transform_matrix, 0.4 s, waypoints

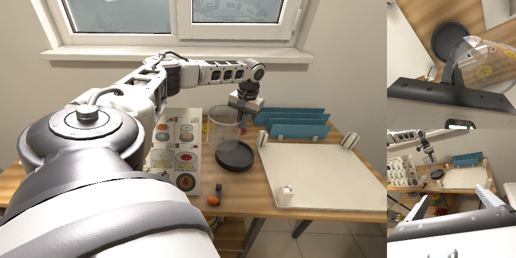R 525 -155 1077, 22 91 -34, 97 -23 0, 110. L 495 470 951, 0 -1 -100, -39 92 0, 3. Base. Head 62 38. Camera 81 76 1362, 37 69 -62, 88 -47 0
right matrix: 0.081 0.973 0.218 0.525 0.332 -0.232 0.914 -0.155 0.940 -0.002 -0.341 1.077; gripper: 0.110
left matrix: -0.922 -0.388 -0.003 0.495 -0.388 0.922 -0.005 0.470 0.005 -0.004 -1.000 0.951; gripper: 0.003
base: 0.000 0.000 0.000
head: 1.081 0.670

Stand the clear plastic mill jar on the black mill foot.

right matrix: 0.081 0.973 0.217 0.525 0.331 -0.232 0.915 -0.155 0.940 -0.002 -0.341 1.077
left matrix: -0.921 -0.388 -0.011 0.508 -0.388 0.922 -0.001 0.411 0.010 0.003 -1.000 0.945; gripper: 0.000
